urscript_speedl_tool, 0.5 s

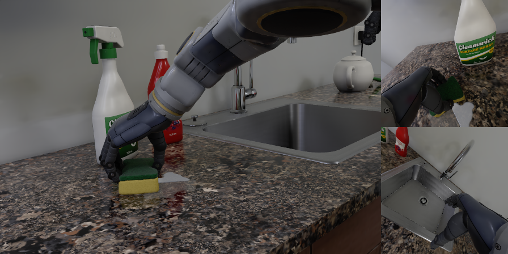R 460 42 945, 0 100 0, -68 0 74, 96, tips 15 -12 123, 21 106 124, 4 106 125, -13 107 122, -28 104 102. L -104 227 664, -5 97 24, 99 7 -8, 43, tips 16 -17 125, 21 -75 125, 4 -74 125, -12 -70 122, -28 -71 109. Camera 1160, -1 23 97, 100 6 0

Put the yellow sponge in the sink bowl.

speedl(in_tool([0.000, 0.000, 0.000, 0.00, 0.00, 0.00]), a=5) # right
rq_move(0) # right
set_thumb([0.000, 0.000, 0.000]) # right
set_index([0.000, 0.000, 0.000]) # right
set_middle([0.000, 0.000, 0.000]) # right
set_ring([0.000, 0.000, 0.000]) # right
set_little([0.000, 0.000, 0.000]) # right
speedl(in_tool([0.015, 0.096, -0.004, 0.00, 0.00, 0.00]), a=5) # left
rq_move(183) # left
set_thumb([0.000, -0.004, 0.000]) # left
set_index([0.000, 0.002, -0.001]) # left
set_middle([0.000, 0.000, 0.000]) # left
set_ring([0.000, 0.000, 0.000]) # left
set_little([0.000, 0.000, 0.000]) # left
